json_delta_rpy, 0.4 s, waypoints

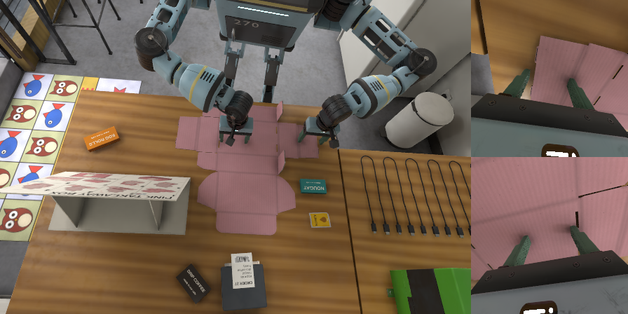R 510 -25 15, 1 0 -100, 12 -99 0, 80. L 457 264 15, 0 -6 -100, 11 -99 6, 75. Base. Camera 984 -17 889, -42 1 -91, -15 99 8

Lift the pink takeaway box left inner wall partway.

{"right": {"position": {"x": -0.9, "y": -0.1, "z": -9.9}, "rotation": {"roll": -0.5, "pitch": 0.3, "yaw": 0.0}}, "left": {"position": {"x": 2.1, "y": -10.9, "z": -2.3}, "rotation": {"roll": -0.3, "pitch": 0.3, "yaw": 0.1}}, "base": {"forward": 0.1, "left": 0.0, "turn_left": 0.0}}
